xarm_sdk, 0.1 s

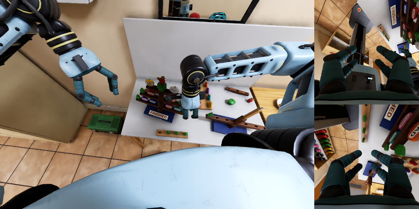R 281 -200 232, -18 -13 -98, 96 -23 -14, 20, tips 19 -18 131, 19 18 131, -19 19 131, -19 -19 131. L 343 98 390, -37 -20 -91, 48 -88 0, 43, tips 19 29 131, 19 -30 131, -19 -30 131, -19 29 131. Base. Head -14 60. Camera 118 -16 661, 48 -12 -87, -24 -97 0
right.set_servo_cartesian([281.3, -199.6, 232.4, -171.6, 9.3, 77.9])
right.set_gripper_position(153)
right.move_thumb(18.6, -18.2, 131.1)
right.move_index(18.6, 18.1, 131.2)
right.move_middle(-18.6, 18.6, 131.3)
right.move_ring(-18.6, -18.5, 131.5)
left.set_servo_cartesian([343.0, 97.8, 389.6, -179.9, 25.1, 28.9])
left.set_gripper_position(325)
left.move_thumb(18.6, 29.3, 131.0)
left.move_index(18.6, -29.6, 131.2)
left.move_middle(-18.6, -29.7, 131.0)
left.move_ring(-18.6, 29.1, 130.7)
base.move(0.0, 0.0, 0.0)
head.move(-13.9, 60.1)

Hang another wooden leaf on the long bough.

right.set_servo_cartesian([278.5, -167.5, 200.0, -174.6, 9.4, 78.4])
right.set_gripper_position(152)
right.move_thumb(18.6, -17.7, 131.3)
right.move_index(18.6, 18.2, 131.1)
right.move_middle(-18.6, 18.9, 131.2)
right.move_ring(-18.6, -19.4, 131.5)
left.set_servo_cartesian([342.9, 97.9, 389.8, -179.9, 25.1, 28.9])
left.set_gripper_position(326)
left.move_index(18.6, -29.7, 131.1)
left.move_middle(-18.6, -29.2, 131.4)
left.move_ring(-18.6, 28.8, 130.7)
